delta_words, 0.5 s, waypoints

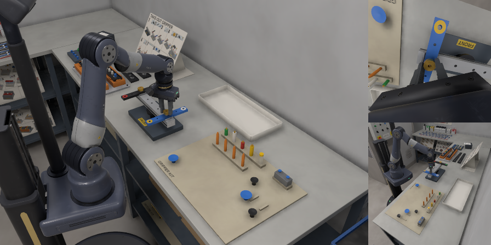R -102 839 1234, 0 100 0, -90 0 45, 29. Camera 972, -2 59 81, 100 3 0

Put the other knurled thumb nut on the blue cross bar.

R right 0 tipaway 0 open 11
